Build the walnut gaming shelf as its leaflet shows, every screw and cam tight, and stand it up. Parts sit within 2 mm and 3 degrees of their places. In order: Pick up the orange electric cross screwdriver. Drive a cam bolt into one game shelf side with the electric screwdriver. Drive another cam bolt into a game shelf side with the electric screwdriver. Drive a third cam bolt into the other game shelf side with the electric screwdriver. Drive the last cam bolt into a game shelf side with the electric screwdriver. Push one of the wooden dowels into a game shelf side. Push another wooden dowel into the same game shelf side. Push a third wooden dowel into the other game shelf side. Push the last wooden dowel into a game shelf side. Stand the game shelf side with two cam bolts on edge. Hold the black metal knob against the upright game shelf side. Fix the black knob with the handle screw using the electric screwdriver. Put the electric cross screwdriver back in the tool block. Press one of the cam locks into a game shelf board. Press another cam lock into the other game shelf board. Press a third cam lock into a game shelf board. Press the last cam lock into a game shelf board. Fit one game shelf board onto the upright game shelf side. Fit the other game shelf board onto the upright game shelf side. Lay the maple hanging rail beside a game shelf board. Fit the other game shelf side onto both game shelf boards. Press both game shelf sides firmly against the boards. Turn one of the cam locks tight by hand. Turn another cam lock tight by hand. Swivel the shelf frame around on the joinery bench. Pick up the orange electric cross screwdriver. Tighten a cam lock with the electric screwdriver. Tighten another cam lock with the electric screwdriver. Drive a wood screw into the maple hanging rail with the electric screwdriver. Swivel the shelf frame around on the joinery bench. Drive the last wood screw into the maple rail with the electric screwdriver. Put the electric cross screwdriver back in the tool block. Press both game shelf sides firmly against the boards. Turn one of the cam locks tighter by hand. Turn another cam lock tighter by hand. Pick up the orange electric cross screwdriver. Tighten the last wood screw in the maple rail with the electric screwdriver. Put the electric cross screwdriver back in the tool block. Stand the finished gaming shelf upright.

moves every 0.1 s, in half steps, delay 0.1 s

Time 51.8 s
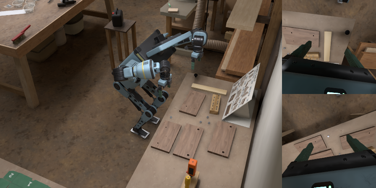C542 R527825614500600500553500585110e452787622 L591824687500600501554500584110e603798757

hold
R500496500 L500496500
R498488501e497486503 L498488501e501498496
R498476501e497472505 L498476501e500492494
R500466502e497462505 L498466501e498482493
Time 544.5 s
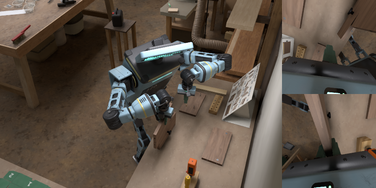C542 R519822539500600500591500459018e447784518 L558822583500600499404500526000e624773625

B495482450
B495478441
B495477440
B495480445
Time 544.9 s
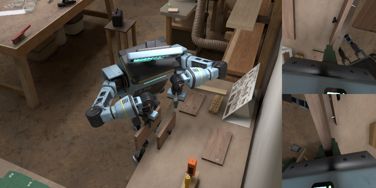C542 R489822533500600500582500443018e414784526 L535822570500600499410500543000e607773599

B496484456
B498490473
hold
hold
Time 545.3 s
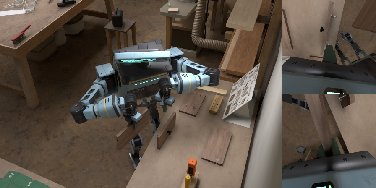C542 R473822533501600500577499436018e399784533 L523822565500600499414501551000e597772587

hold
hold
hold
hold
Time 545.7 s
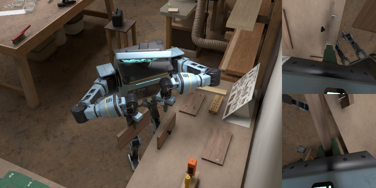C542 R474822533500600500577500436018e400784532 L524822565500600499414500551000e598772588

hold
L499512489500500500540
L494524474500500500540
L490540456502500500540
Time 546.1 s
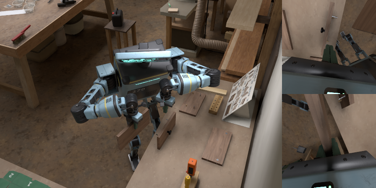C542 R474822533500600500577500436018e399784532 L523823564500600499414500551007e598773587

L489550446502500499537
L493542455
L495526472
L497512487
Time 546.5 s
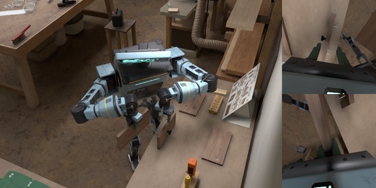C542 R474822533500600500577500436018e399784532 L521833553500600501414500551052e593780583

hold
hold
hold
L498514493
L494530484
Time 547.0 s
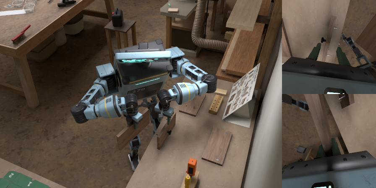C542 R474822533500600500577500436018e399784532 L521834552500600500414500551052e592781582

L489548477e484522488
L488560472e484526488
L494564482e490532491
L500562494e499532498
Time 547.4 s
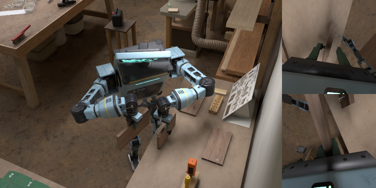C542 R474822533500600500577500436018e399784532 L519845548500600501414500551052e590785580

L500556500
L500550500
L500540500
L500524500
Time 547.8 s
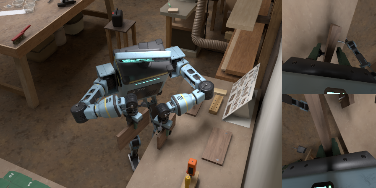C542 R474822533500600500577500436018e399784533 L519857547500600500414500551052e589792579

L500510500
hold
hold
L500498500500500500460
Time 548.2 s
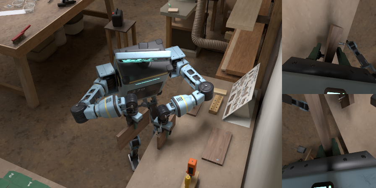C542 R474822533500600500577500436018e399784532 L519859547500600500414500551052e589794579

L500498500500500500460
L500500500500500500460
L500500502500500500471
hold
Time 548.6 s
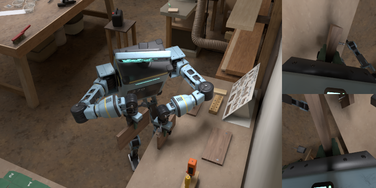C542 R474822533500600500577500436018e399784533 L519859547500600500414500551018e589794579

hold
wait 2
L502488500500498500500
L503476503500494500500
L512462509500472500500
